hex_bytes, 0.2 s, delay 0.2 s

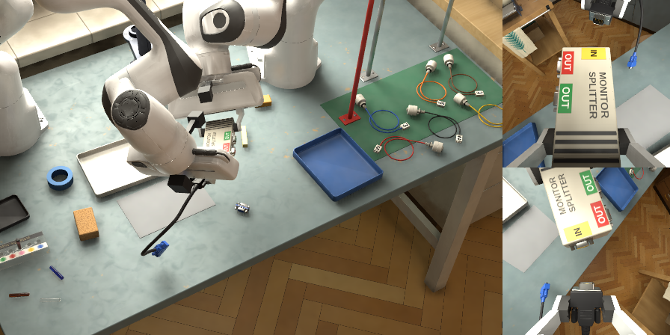R -50 1248 1041, 39 89 23, 90 -31 -30, 33. L -14 1289 1211, 18 62 -76, -96 26 -1, 60. Camera 1492, 3 76 65, 100 -4 0

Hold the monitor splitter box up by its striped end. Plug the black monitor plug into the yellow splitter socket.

8267FD80D85E81A733B668297FF8157EC826847608
